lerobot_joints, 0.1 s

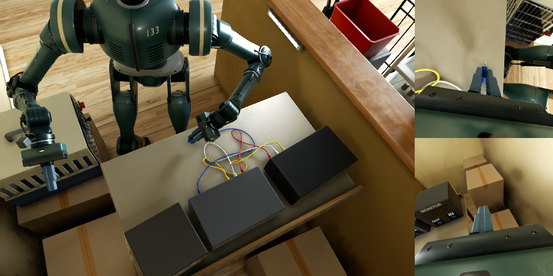R joints 25 43 -20 121 29 -60 26, 557 -229 982, 88 22 -42, 25 -97 0, 0. L joints -21 51 -5 129 74 -64 -42, 289 191 776, 15 -63 -77, -94 -34 10, 11. Torso joints 354. Base. Camera 853 164 1834, -47 7 -88, 4 100 6
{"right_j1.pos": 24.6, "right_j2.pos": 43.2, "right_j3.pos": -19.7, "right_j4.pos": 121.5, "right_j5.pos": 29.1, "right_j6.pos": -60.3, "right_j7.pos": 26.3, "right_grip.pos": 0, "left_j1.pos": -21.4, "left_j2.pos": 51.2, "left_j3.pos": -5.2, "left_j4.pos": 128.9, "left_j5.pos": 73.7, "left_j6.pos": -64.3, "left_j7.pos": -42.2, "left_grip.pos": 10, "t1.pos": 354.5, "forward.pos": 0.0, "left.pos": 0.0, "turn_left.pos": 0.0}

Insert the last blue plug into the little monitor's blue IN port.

{"right_j1.pos": 24.5, "right_j2.pos": 43.2, "right_j3.pos": -19.7, "right_j4.pos": 121.5, "right_j5.pos": 29.1, "right_j6.pos": -60.3, "right_j7.pos": 26.3, "right_grip.pos": 0, "left_j1.pos": -7.5, "left_j2.pos": 49.5, "left_j3.pos": -9.0, "left_j4.pos": 127.3, "left_j5.pos": 75.5, "left_j6.pos": -72.9, "left_j7.pos": -23.8, "left_grip.pos": 0, "t1.pos": 354.5, "forward.pos": 0.1, "left.pos": 0.0, "turn_left.pos": 0.0}
